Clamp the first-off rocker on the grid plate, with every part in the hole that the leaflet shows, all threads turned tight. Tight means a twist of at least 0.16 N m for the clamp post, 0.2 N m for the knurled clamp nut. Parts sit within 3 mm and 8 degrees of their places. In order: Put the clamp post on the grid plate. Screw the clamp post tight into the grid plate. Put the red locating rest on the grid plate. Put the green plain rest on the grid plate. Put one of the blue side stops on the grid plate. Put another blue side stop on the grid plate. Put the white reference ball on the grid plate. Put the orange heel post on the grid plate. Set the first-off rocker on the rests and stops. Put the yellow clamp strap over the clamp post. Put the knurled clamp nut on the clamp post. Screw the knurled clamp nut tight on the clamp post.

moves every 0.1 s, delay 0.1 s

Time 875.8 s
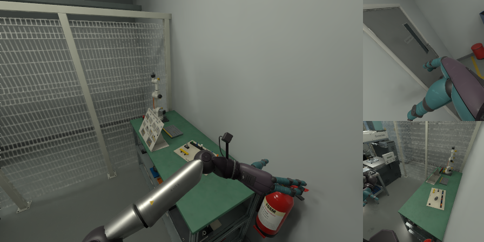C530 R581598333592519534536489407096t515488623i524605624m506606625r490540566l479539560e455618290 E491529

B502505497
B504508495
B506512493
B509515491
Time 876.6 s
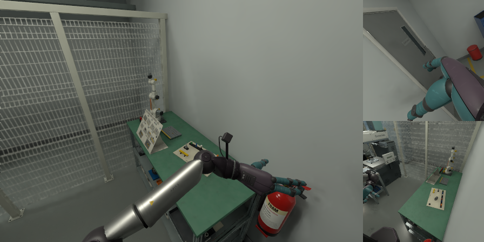C530 R580598333592519534536489407096t515488623i524605624m506606625r490540566l479539560e455618290 E491529

B517531481
B519534479
B520537477
B522540476
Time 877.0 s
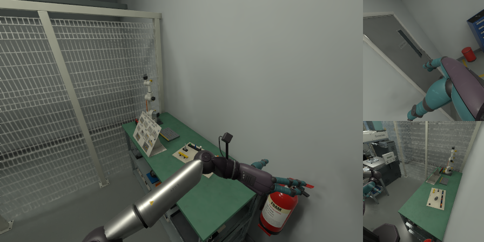C530 R580598333592519534536489407096t515488623i524605624m506606625r490540566l479539560e455618290 E491529

B524543474
B525545472
B526548471
B528550470
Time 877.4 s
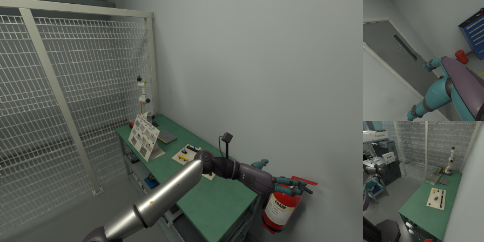C530 R580598333592519534536489407096t515488623i524605624m506606625r490540566l479539560e455618290 E491529

B529552468
B530554466
B531556465
B533558465
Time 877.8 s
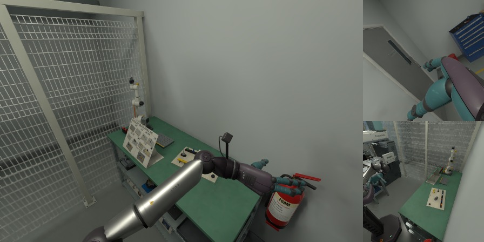C530 R580598333592519534536489407096t515488623i524605624m506606625r490540566l479539560e455618290 E491529

B534560464
B534561462
B535562461
B536564461
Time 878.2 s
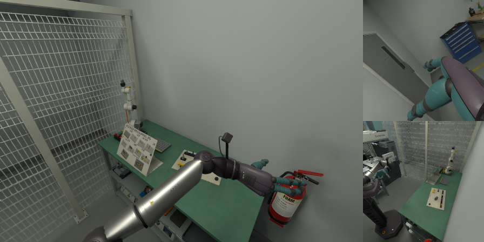C530 R581598333592519534536489407096t515488623i524605624m506606625r490540566l479539560e455618290 E491529

B537565460
B537565460
B537566459
B538567459
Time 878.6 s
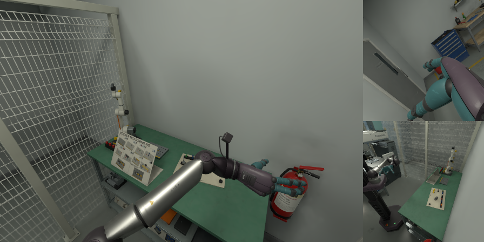C530 R581598333592519534536489407096t515488623i524605624m506606625r490540566l479539560e455618290 E491529

B538567459
B538567459
B538567459
B538567459
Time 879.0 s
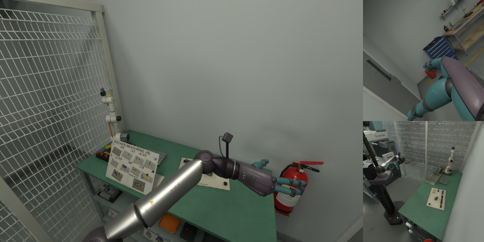C530 R581598333592519534536489407096t515488623i524605624m506606625r490540566l479539560e455618290 E491529

B538566459
B537566459
B537565460
B537564460
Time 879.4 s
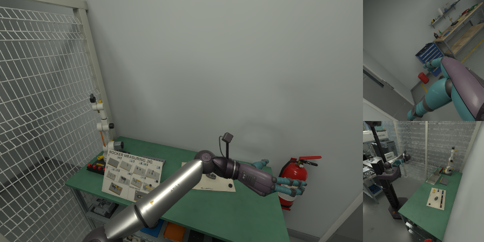C530 R581598333592519534536489407096t515488623i524605624m506606625r490540566l479539560e455618290 E491529

B536563461
B535562462
B534561463
B533560463
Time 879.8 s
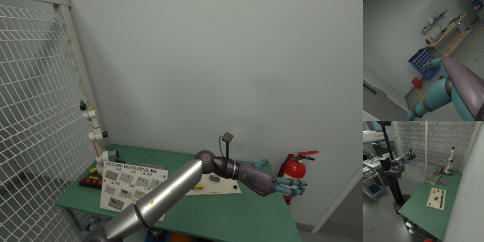C530 R581598333592519534536489407096t515488623i524605624m506606625r490540566l479539560e455618290 E491529

B532558464
B531556466
B530553467
B529551468
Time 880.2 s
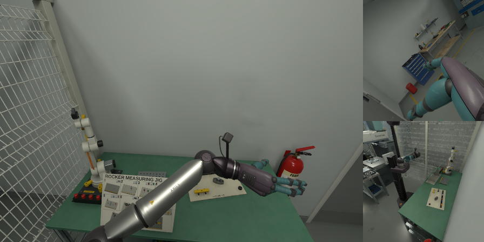C530 R581598333592519534536489407096t515488623i524605624m506606625r490540566l479539560e456618290 E491529

B528550469
B526548471
B525545473
B523542475
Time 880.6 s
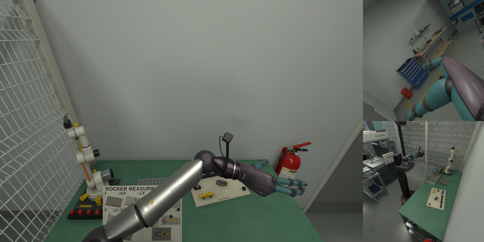C530 R581598332592519534536489407096t515488623i524605624m506606625r490540566l479539560e456618290 E491529

B522539476
B520536477
B518534479
B516531481
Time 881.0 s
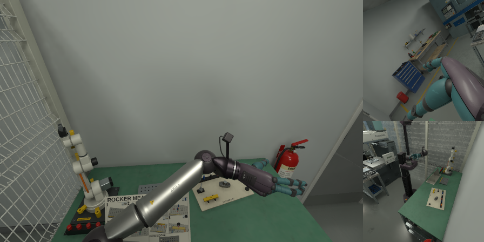C530 R581598332592519534536489407096t515488623i524605624m506606625r490540566l479539560e456618290 E491529

B515528484
B513524486
B511521487
B510518489
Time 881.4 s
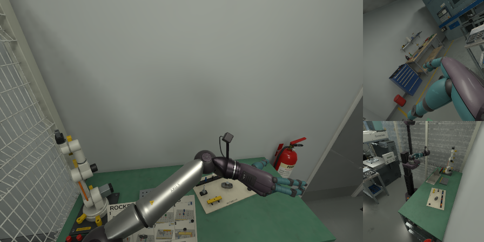C530 R581598332592519534536489407096t515488623i524605624m506606625r490540566l479539560e456618290 E491529

B508515491
B506511493
B504507495
B502504498
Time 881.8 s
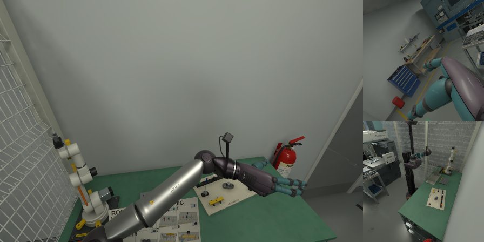C530 R581598332592519534536489407096t515488623i524605624m506606625r490540566l479539560e456618290 E491529

hold
hold
hold
hold
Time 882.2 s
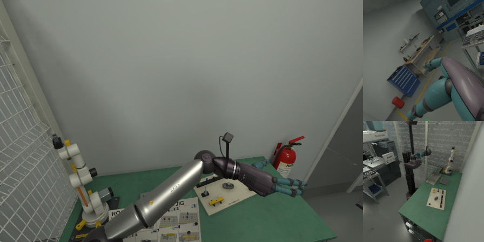C530 R581598332592519534536489407096t515488623i524605624m506606625r490540566l479539560e455618290 E491529

E500501
E499516
E496543
E493572
E492586
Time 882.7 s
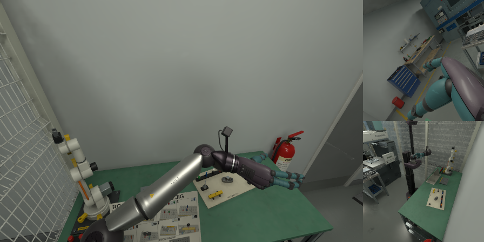C536 R580595333592519535537489408096t515488623i524605624m506606625r490540566l479539560e455616290 E490534

E493577
E496550
hold
hold
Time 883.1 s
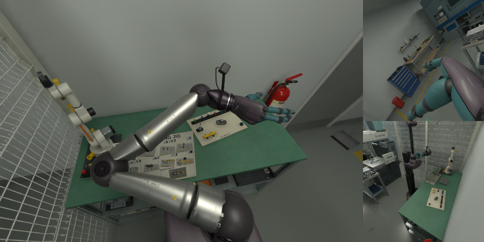C553 R577588337591519537540489409096t515488623i524605624m506606625r490540566l479539560e453608290 E489552

hold
hold
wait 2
B501499500
B504490500
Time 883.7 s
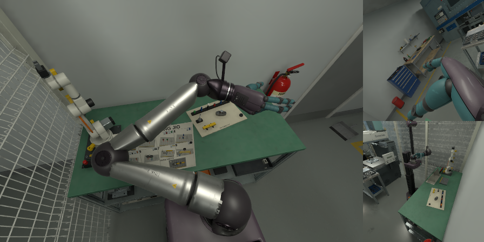C554 R577588337591519537540489409096t515488623i524605624m506606625r490540566l479539560e453608290 E489553

B510476499
B515465498
B516464498
B512472499
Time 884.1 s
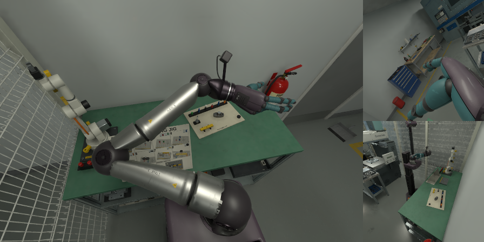C554 R578588338591519537540489409096t515488623i524605624m506606625r490540566l479539560e455607293 E489553

B506487499
hold
hold
hold
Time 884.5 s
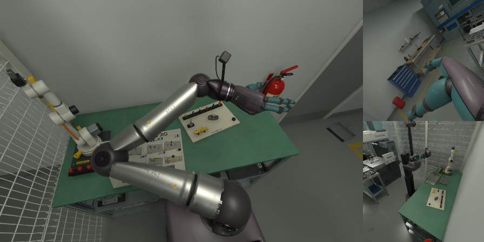C554 R576588337591519537540489409096t515488623i524605624m506606625r490540566l479539560e452608289 E489553

hold
hold
R503500499
hold
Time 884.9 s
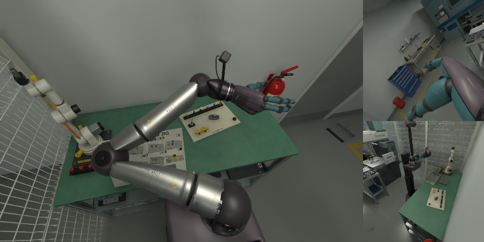C554 R577588338591519537540489409096t515488623i524605624m506606625r490540566l479539560e453608290 E489553

hold
hold
hold
R497509505500499501500t500511501i500485501m500488500
R492518510499496502500
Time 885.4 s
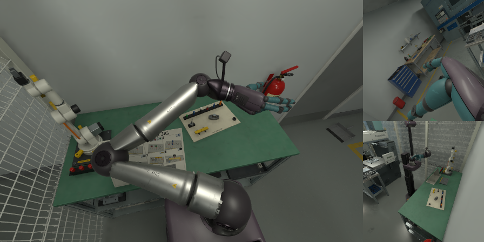C554 R577588337591519537540489409096t515488623i524605624m506606625r490540566l479539560e453608290 E489553

R487528516498491504500t500513501i500487500m500488500
R485533518498485506500t500512500i500490500m500488500
R487532517497481508500t500513500i500488500m500488500
R489529515496480508500t500512500i500488500m500488500
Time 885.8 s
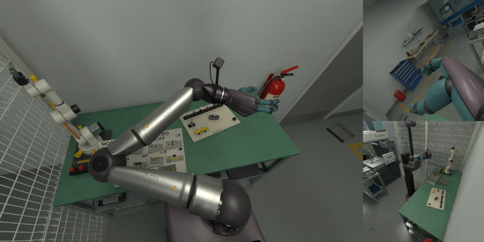C554 R572598344585524548551490415068t515505624i524586626m506589625r490540566l479539560e451609282 E489553

R491525513494479508500t500511500i500495500m500490500
R492524512494479508500t500504500i500497500m500495500
R492523512493479508500t500503500m500496500
R492523512493479508500i500497500e506464472
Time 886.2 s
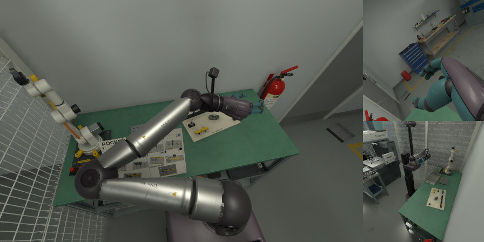C554 R567607349568535565571490431047t515516624i524578626m506578625r490540566l479539560e450600271 E489553

R492523513493479507500t501512498i500493499m500493498r500500498l500500498e509462476
R492523513493479506500t500504499i500497499m500497499r500500499l501500500
R492523513492479505500t500499500i500502500m500501500r501500500
R492523513492478505500r500500501l500500501
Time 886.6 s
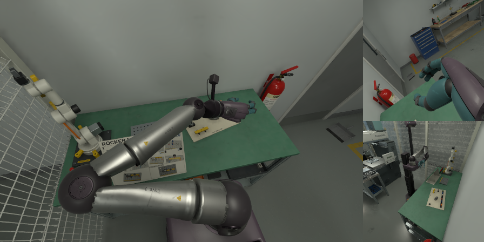C554 R563616355547546576587491452035t516522623i524572625m506573624r490540565l479539559e454587265 E489553

R492523514491478505500
R493523514491479504500
R493523514491479503500
R492523515491479503500
